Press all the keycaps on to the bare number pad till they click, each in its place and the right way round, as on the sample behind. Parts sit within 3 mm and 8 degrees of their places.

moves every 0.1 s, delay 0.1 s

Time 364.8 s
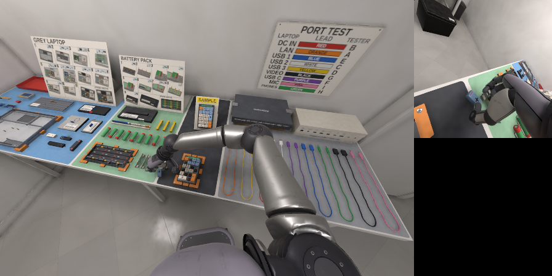C552 R444644316500600500402500483015t514520591i514559592m505536562r492534556e535576309 E492552

R499507500
hold
hold
R500500499
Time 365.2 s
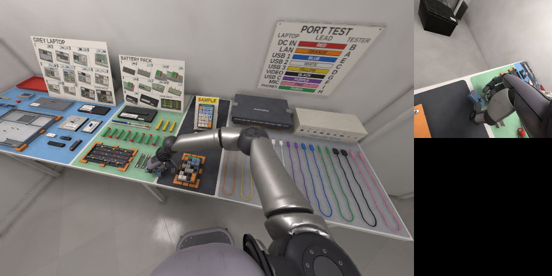C552 R443647316500600500402500481015t514520591i514559592m505536562r492534556e533578309 E492552

hold
R500500499t500502500i500496500
R500503500i501495500
R501505500500500501500t501503500i501495500
R500505499t501503500i501495500
R500503499t500503500i500495500
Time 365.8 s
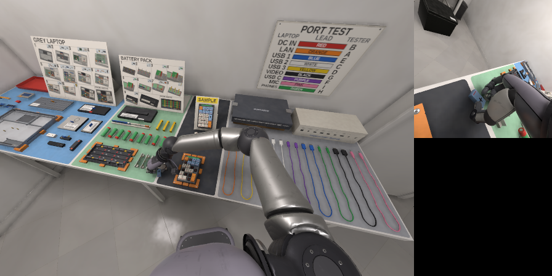C552 R443648316500600500402500481010t514522591i515554592m505536562r492534556e533579309 E492552

Rt500503500i500495500
Rt500503500i501495500
Rt500500499i500498499
R500500500t500502498i501497497m500500498r500500498
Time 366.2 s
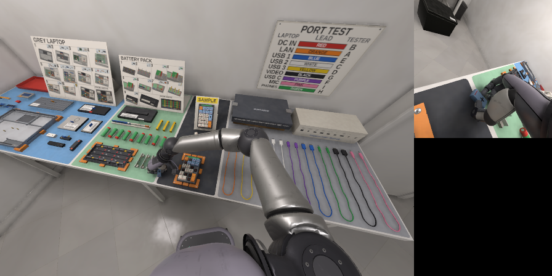C552 R443649316499600500402499481006t515524591i515550593m505536562r492534556e533579309 E492552

R500494500m500500497
R501487500t501504498i501496498r500500497
R508476500500502500500m500500497
R517471499500505500500e523480502
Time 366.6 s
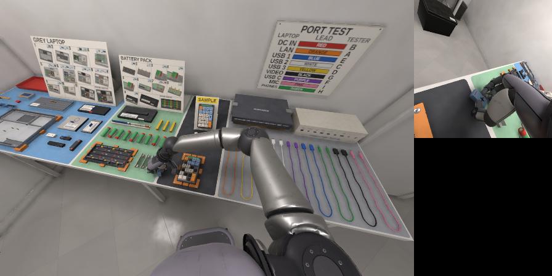C552 R443647316499600500402499481006t515525590i516551591m505536560r492534553e534578309 E492552

R534475500500509500500m500500497r500500498
R549484501500513500500
R564493502499517500500e560476491
R571497502499520500500t499503499m500501499r500501499e565481484
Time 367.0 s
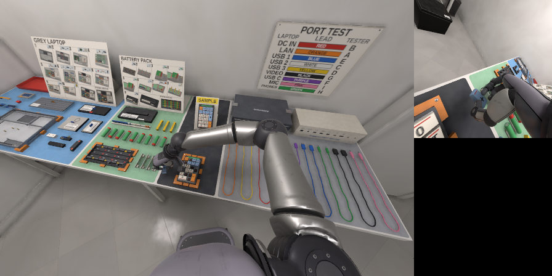C552 R454639316499600501400499491006t515525590i515551592m505537557r492534551e546570309 E492552

R568500501499519499500e561487480
R560501501500517499500e555493477
R543504501500512499500
R527508500500508500500
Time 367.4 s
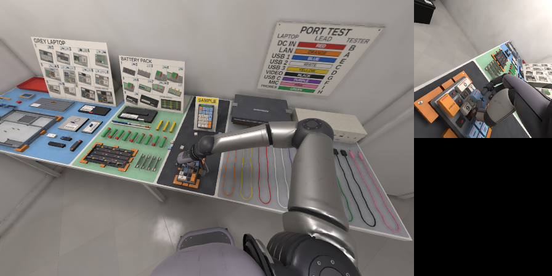C552 R478639317499600500401499515006t515525591i516550592m505537556r492535550e568565302 E492552

R513508500
R504504500499502499500
hold
R499500499500500499500
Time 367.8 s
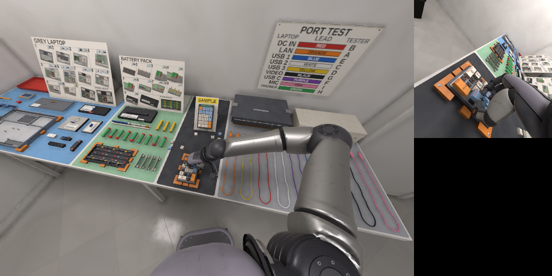C552 R485641317499600500403499522006t514525591i516550592m505537556r492535550e574566299 E492552

hold
hold
R499502499
R499505499
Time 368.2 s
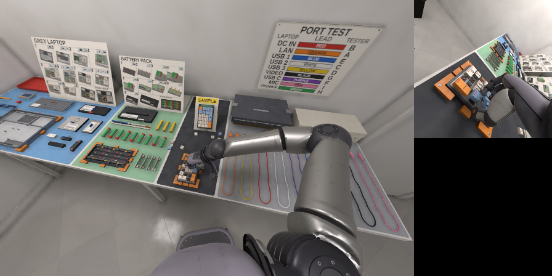C552 R485641317500600500403500522006t514525591i516550592m505537556r492535550e574566299 E492552

R499507500
R499506500
R499504500
R499503499
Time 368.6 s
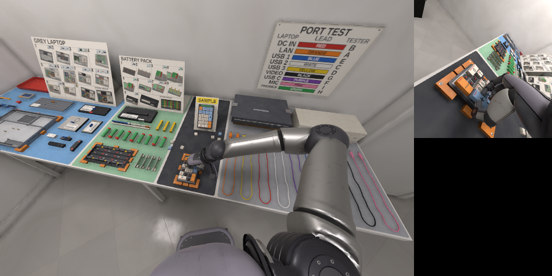C552 R485644317500600500402500522006t514525591i516550592m505537556r492535550e573567299 E492552

hold
R499501499
hold
hold
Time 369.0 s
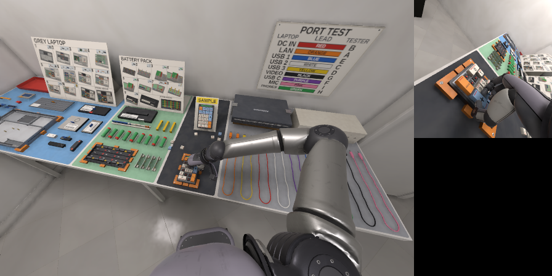C552 R485644317500600500403500522007t514524591i516550592m505537556r492535550e573567299 E492552

R499500499t500502499i500498499
R499499499t500501500i500500501
R499495499499500496500t500498500i500502500
R499492500498500491500t500497500i500503500
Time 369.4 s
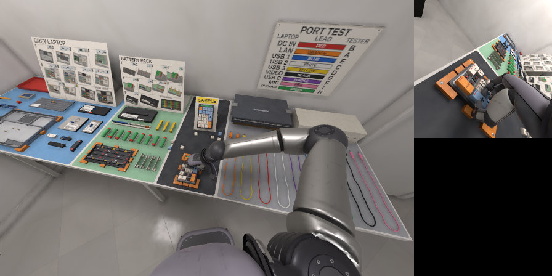C552 R485644317500600500403500522007t514524591i515550592m505537556r492535550e573567299 E492552

R505492501498500488500t500495500i500504499
R511494502498500488500t500497500i499506500m500499502r500499502
R511497502t500499500m500499504r500499504
R505498501499500496500m500500505
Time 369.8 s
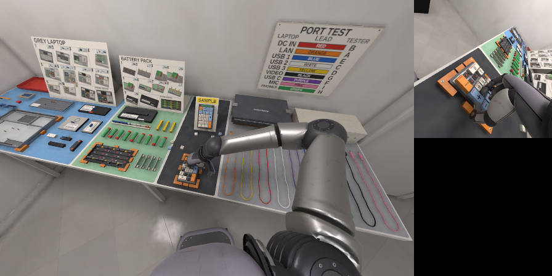C552 R488642318512599497403512522013t514520591i515555591m505537556r492534550e571563301 E492552

Rm500500504r500500503
Rm500500503
R499500499
R500500499r500500501
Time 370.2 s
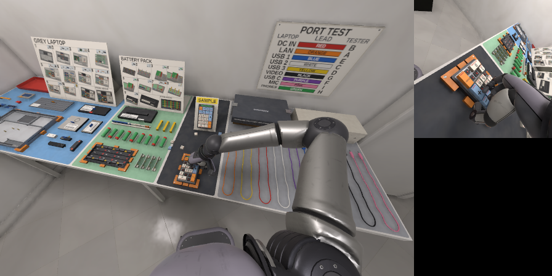C552 R489642318515599496404516522014t514520591i515558592m505537561r492534555e570562301 E492552

R503501496
R505501494
R504502494
R501503496
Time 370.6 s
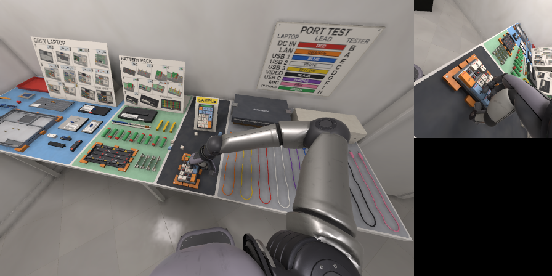C552 R490642317515599496404516522014t514520591i515558592m505536562r492534555e571562300 E492552

R500505499
R499506500e502506500
R499506500
R500508499
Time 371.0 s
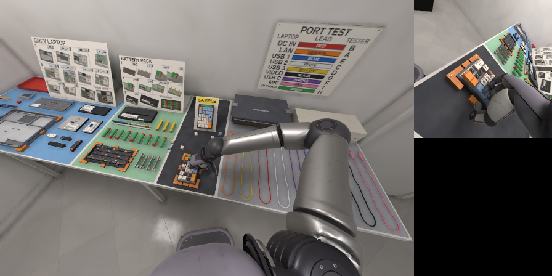C552 R491643317515599497404515522014t514520591i515557591m505536562r492534556e571563300 E492552

R500510499i499502501
R501511499i499503502
R502511499
Ri499505505
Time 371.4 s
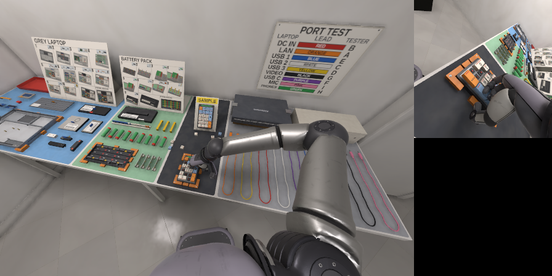C552 R490644317514599497404514522012t514520591i515555588m505536562r492534556e571564301 E492552

Ri498506506
Ri498507507
R502509498499499498500
Ri498508507
Ri498509507
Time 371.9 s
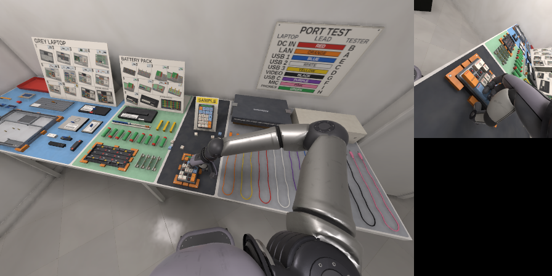C552 R490644317513599497403513522012t514520591i515555589m505536562r492534556e571564301 E492552

Ri498510507
R502508499499500498500i497511508
R502501499500500499500i497512508
R502493499500500502500i497513507
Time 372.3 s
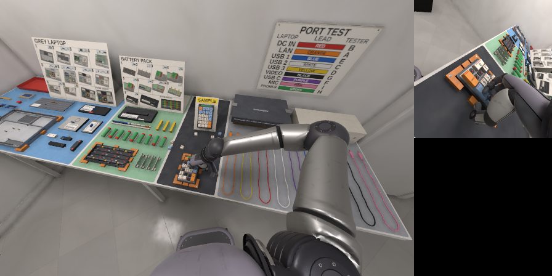C552 R490644317513599497403513522012t514520591i515555590m505536562r492534556e572564301 E492552

R502487499502500507500
R502484501503501512500i498510503
R504487506503506510500i500499498
R508493513501514506500i502493496
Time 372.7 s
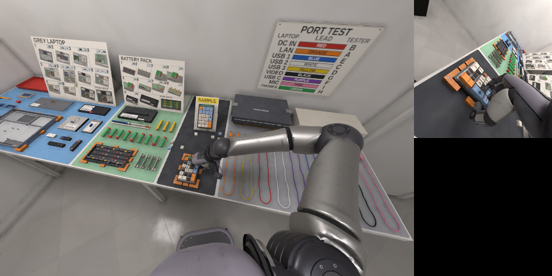C552 R491639317502600500403502523019t514520591i512567597m505536562r492534556e577563297 E492552

R514498527500527502500i502492495e511508492
R520500541500540500500e512512492
R527500554500552499500e506516496
R532500562500559500500i500499500
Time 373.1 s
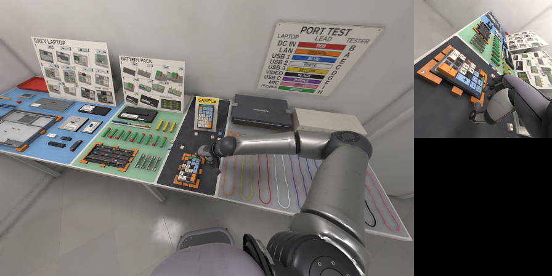C552 R497639328500600499417500556015t514520591i514559592m505536562r492534556e582566293 E492552

R534499566501563500500i500499500
R534500566501563500500
R530507560501558499500
R526514552501551499500
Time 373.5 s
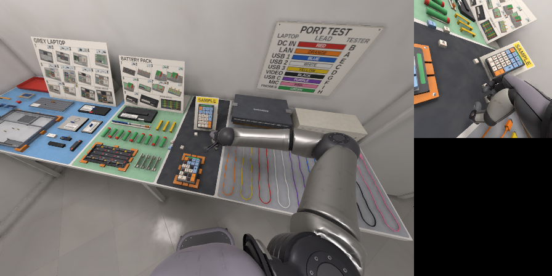C552 R509639351499600499480501598014t514521591i514558592m505536562r492534556e579570295 E492552

R519517537501538499500e474515515
R512516523501525499500
R506515511
R502512504
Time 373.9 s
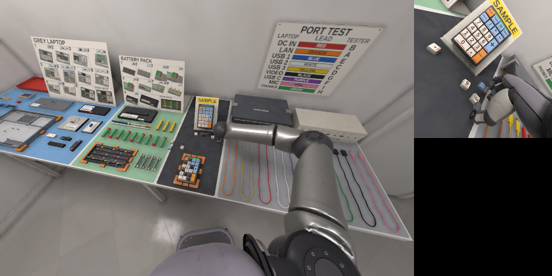C552 R516645364500600500524500597014t514521591i514558592m505536562r492534556e570574301 E492552

R499508500500501500500
hold
R499500499
hold
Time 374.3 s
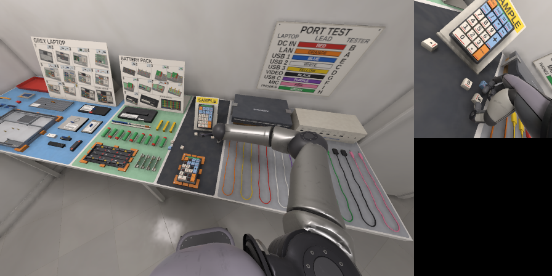C552 R516648365500600500526500596014t514521591i514558592m505536562r492534556e569576301 E492552

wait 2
R499501499t500504499i500496500
R500504499t500505499i500495500
Ri500495500
R499503499i501495500
Ri501495500
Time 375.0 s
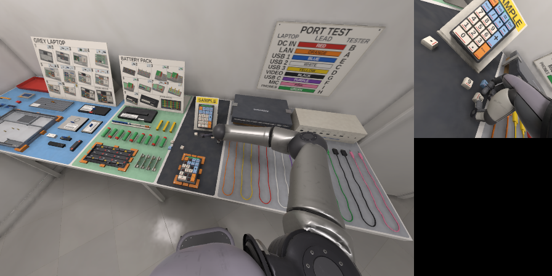C552 R517649365500600500526500597008t514525590i515554592m505536562r492534556e569576301 E492552

Rt500501500i501495500
Rt500499500i500499499
R499499499t500502499i500498498m500500498r500500498
R499493499m500500497
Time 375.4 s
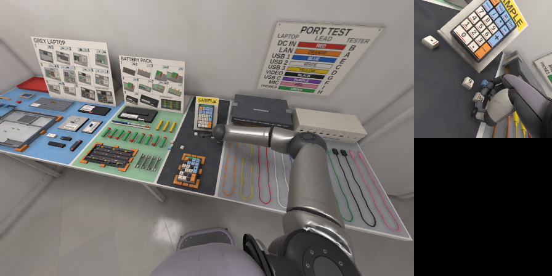C552 R516649365500600500526500597006t514525590i515550592m505536562r492534556e568577302 E492552

R499486498501499499500t501503499i501497499r500500497
R495476492501494499500m500500497
R488471483500486500500r500500498
R477475468500473500500t500503499i500496499m500500497r500500498
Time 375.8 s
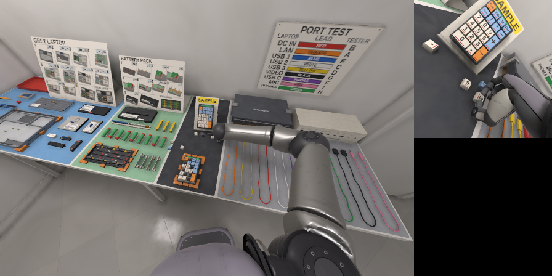C552 R516645364500600501524499597006t515525590i516551592m505537559r492534553e570574301 E492552

R467484453500460500500e520493488
R458492439500449500500
R452497431499441500500r500501499
R449499427499437500500
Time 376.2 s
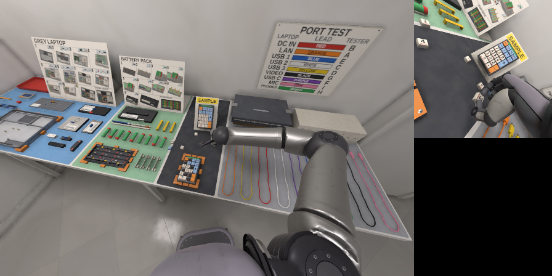C552 R506639349500600501480499598006t515525591i515551592m505537556r492534551e576571297 E492552

R449500427500437500500
R453500433500442500500
R459501441499450500500e481489512
R470504457499463501500
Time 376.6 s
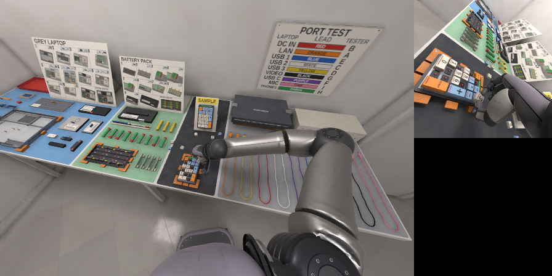C552 R488639324501600501417500556006t515525591i515551592m505537556r492535550e575567298 E492552

R480508472499476501500
R490507486500488500500
R495504494500495500500
hold
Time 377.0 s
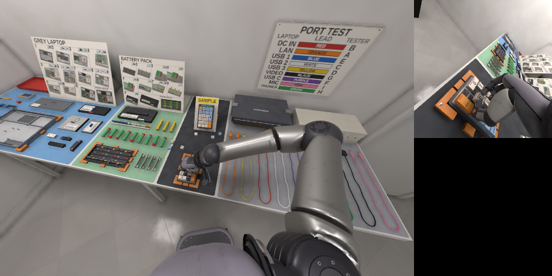C552 R480641312500600501403500524006t515525591i515551592m505537556r492535550e570565301 E492552

hold
hold
R499503499499499500500
R499506499
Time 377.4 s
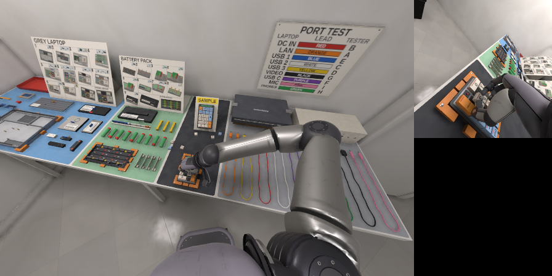C552 R479641311500600501403500522006t515525591i515551592m505537556r492535550e569565302 E492552

R499507500499499500500
R499507500
R499505500
R499504499
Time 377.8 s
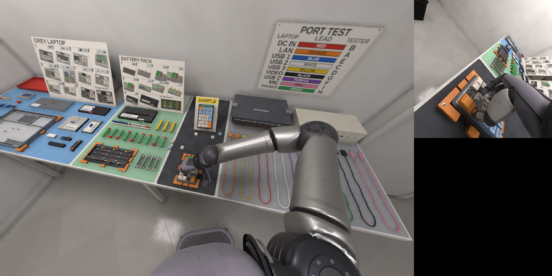C552 R479644311500600499402500521006t515525591i515551592m505537556r492535550e568566302 E492552

hold
hold
hold
R499500500t500501499i500498499
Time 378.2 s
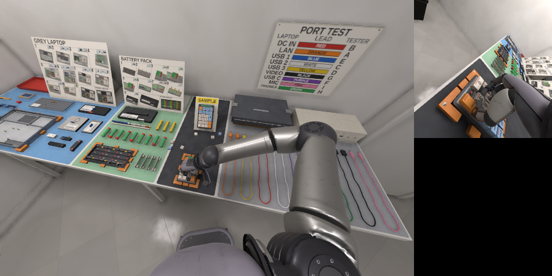C552 R479644311500600499402500521006t514525590i515551592m505537556r492535550e568567302 E492552

R499498500500500499500t501500500i500499500
R499495500499500495500t500498500i500502500
R499492500499500492500t500497500i500503500
R505492501498500489500t499495500i499505499
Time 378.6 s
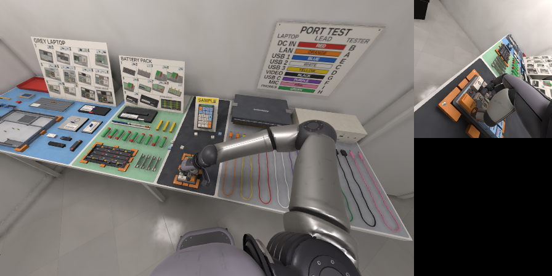C552 R479643311503600499402503521007t515524590i515552593m505537556r492535550e567566302 E492552

R511495501498500489500t499497500i499506499m500500503r500499502
R511497501498500492500m500500504r500499504
Rm500500505r500499504
Rt500501500r500500503
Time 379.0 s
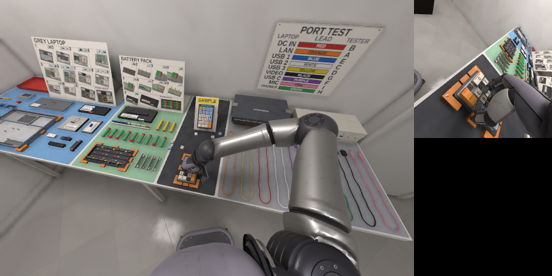C552 R483642312514599497403514521014t514520590i514557592m505536558r492534552e565561303 E492552

Rm500500502
Rr500500501
Rm500500501
R502500497
R504500495501499499500
R504501495
